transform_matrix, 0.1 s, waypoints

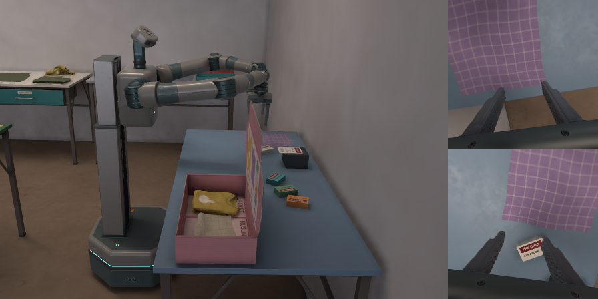R 691 -57 144, -1 0 -100, 100 -5 -1, 73. L 703 183 144, -1 0 -100, -100 5 1, 72. Base. Camera 405 -2135 752, 5 94 -34, 100 -4 3
right matrix: 0.051 0.999 -0.009 0.691 0.999 -0.051 -0.004 -0.057 -0.005 -0.008 -1.000 0.144; gripper: 0.073
left matrix: -0.045 -0.999 -0.009 0.703 -0.999 0.045 -0.002 0.183 0.002 0.009 -1.000 0.144; gripper: 0.072
base: 0.000 0.000 0.000

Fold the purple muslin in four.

right matrix: -0.013 1.000 0.007 0.743 1.000 0.013 0.002 -0.044 0.002 0.007 -1.000 0.110
left matrix: 0.015 -1.000 0.006 0.757 -1.000 -0.015 -0.014 0.192 0.014 -0.006 -1.000 0.109
base: 0.000 0.001 0.000
